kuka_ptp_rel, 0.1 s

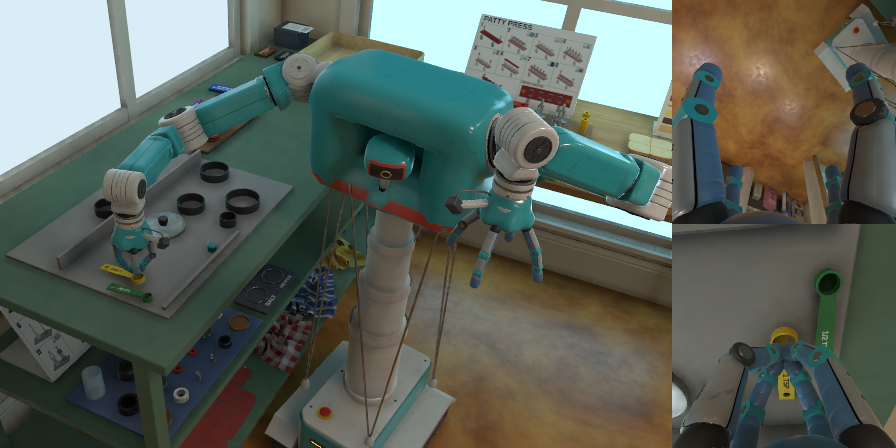R joints 52 47 -40 73 65 -96 65, 542 -356 47, 0 0 -100, 78 -63 0, 0, tips 0 -7 122, 6 0 123, 0 7 123, -6 0 123. L joints 89 80 -54 97 -72 113 -47, 423 370 367, 1 0 -100, 1 -100 0, 126, tips 0 73 123, 73 0 123, 0 -73 123, -73 0 123. Torso joints 475. Base. Camera 1253 564 987, -70 -41 -58, -55 83 7

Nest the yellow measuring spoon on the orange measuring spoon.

R: PTP_REL {A1 0.05, A2 1.11, A3 0.98, A4 -0.24, A5 1.33, A6 -0.13, A7 -2.23}
R: GRIP(34.4)
R: SET_thumb({thumb_x 0.0, thumb_y -7.3, thumb_z 0.1})
R: SET_index({index_x 12.2, index_y 0.0, index_z 0.8})
R: SET_middle({middle_x 0.0, middle_y 12.3, middle_z 0.7})
R: SET_ring({ring_x -12.1, ring_y 0.0, ring_z 0.0})
L: PTP_REL {A1 0.04, A2 -0.04, A3 0.00, A4 0.03, A5 0.01, A6 0.02, A7 0.07}
